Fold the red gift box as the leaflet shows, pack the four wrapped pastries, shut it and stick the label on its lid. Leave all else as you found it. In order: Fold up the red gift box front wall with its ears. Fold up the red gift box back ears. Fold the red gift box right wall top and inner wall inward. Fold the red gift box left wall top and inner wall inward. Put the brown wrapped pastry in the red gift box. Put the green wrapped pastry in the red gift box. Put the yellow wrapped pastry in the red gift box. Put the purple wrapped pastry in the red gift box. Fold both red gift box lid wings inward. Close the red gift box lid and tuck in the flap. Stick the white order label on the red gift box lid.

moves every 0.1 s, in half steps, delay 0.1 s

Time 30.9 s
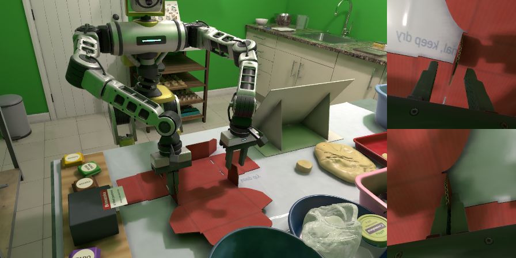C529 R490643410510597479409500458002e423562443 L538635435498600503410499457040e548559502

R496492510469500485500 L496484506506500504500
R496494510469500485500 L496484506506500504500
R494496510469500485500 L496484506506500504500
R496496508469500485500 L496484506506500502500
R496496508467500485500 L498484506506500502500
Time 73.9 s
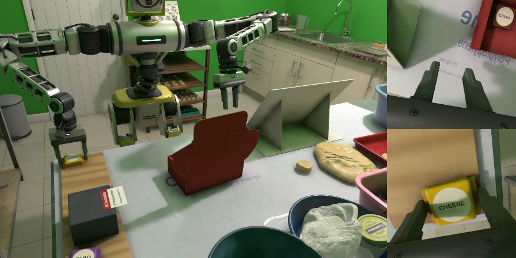C529 R397648452503600492410500457074e338557480 L538606487513597478413500451035e577538553

hold
hold
hold
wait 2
R500450500
R502400500
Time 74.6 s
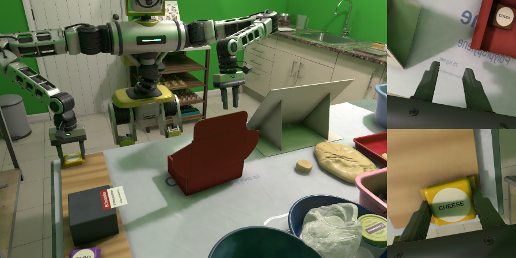C529 R397647452503600492410500457058e338557480 L538606487513597478413500451035e577538553

R518386503
R540402502
R572438501
R602472500502498500500e559490389
R618492499e587482374 Le498496498
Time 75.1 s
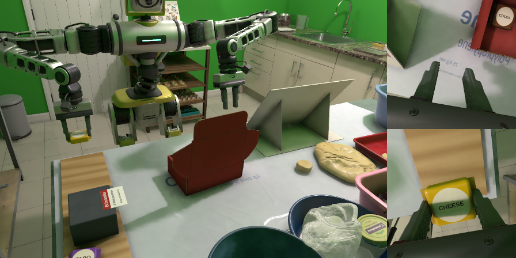C529 R409623452503600492410500457058e337555480 L538606487513597478413500451035e577538553

R620498499500498500500
R616498501
R618498503500498498500
R618500501
R618500501500498498500
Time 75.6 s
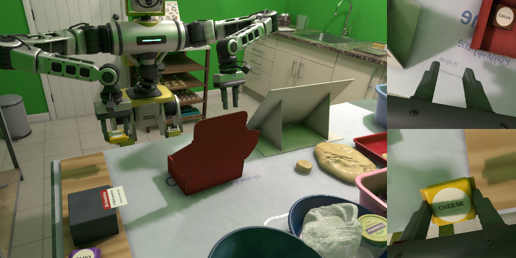C529 R444623452503600493410500456058e373552447 L538606487513597478413501451035e576538553

R618500501e620496459
R616500501500498498500e621496473 Le500502500
R618500501498496498500
R618500501
R618498501
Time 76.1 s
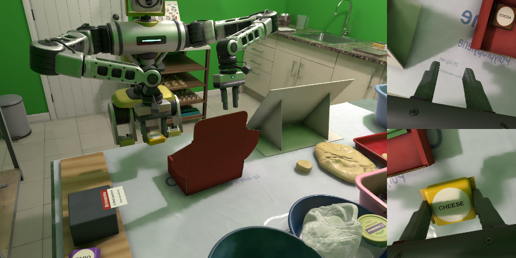C529 R477623453503600492411500454058e407552440 L538606487513597478413501451035e576538553

R616502501500498498500
R616502499
R618502499500498498500
R618504499
R610514499
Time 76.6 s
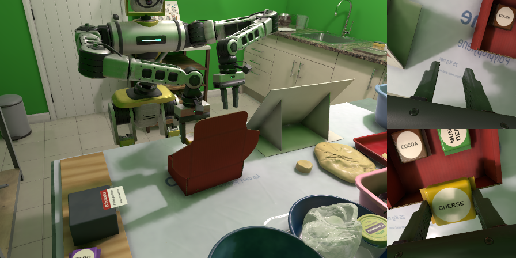C529 R506623454504600493412500453058e431555445 L538606487513597478413501451035e576538553

R576544501498498498500
R540578500
R516596499
R502596498
R498574494
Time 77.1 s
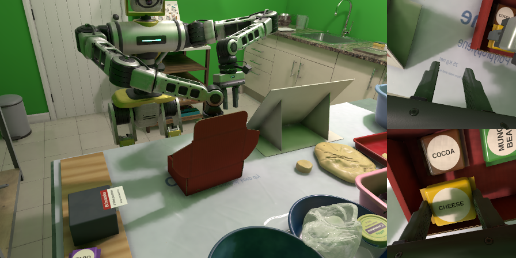C529 R521643455504600493412500452058e449568458 L538606487513597478413500451035e576538553

R500544492
R502522494
R502510496500500500514
hold
hold
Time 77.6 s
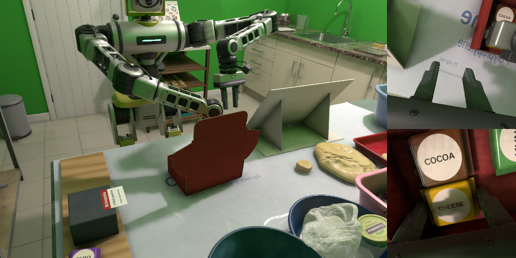C529 R521650454504600492412500452072e450572459 L538606487513597478413500451035e576538553

hold
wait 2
R498442500
R494386500
R478376489500502500500
R457396472498504500500
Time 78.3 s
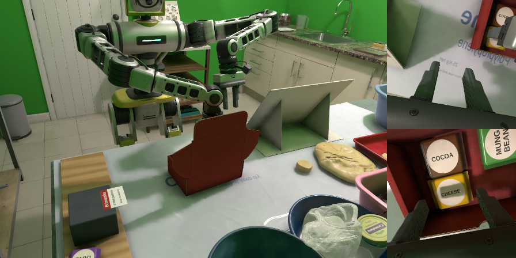C529 R519631453505600492412500453072e446561454 L538606487513597478413500451035e577538553

R430434447496506500500
R407472430496510500500
R397492424496512498500
R397494422494510498500
R399492424494510500500
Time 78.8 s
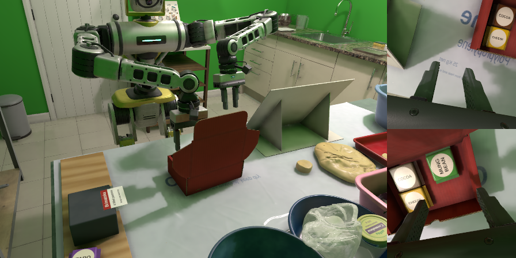C529 R495622435506599487408500460072e421554442 L538606487513597478413500451035e577538553

R399492424494510500500
R399494422494510498500
R401496420494510498500
R403496418494512498500e424494503
R406498416494512498503e432494507
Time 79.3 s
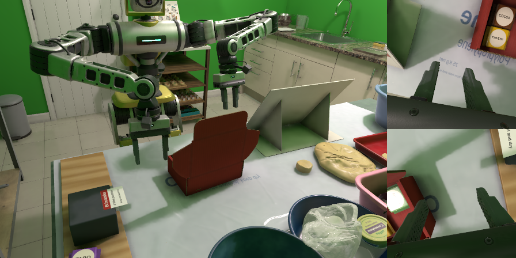C529 R470620415506598481405499468072e400552440 L538606487513597478413500451035e577538553

R408500412494510498500e438498511
R408504410494510500500
R410500408494510500500
R412500408494510498504
R412504410494510498500
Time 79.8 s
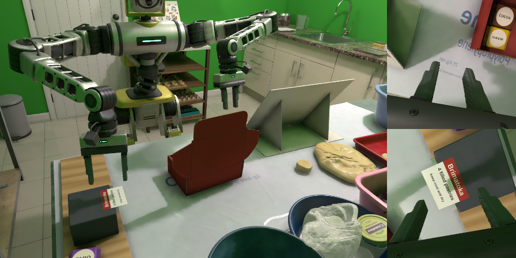C529 R443620388505597475402499479079e383553443 L538606487513597478413500451035e576538553

R412504410494510498500
R410502410494510498500
R416502415494510498500
R450502448
R485500483498502500500
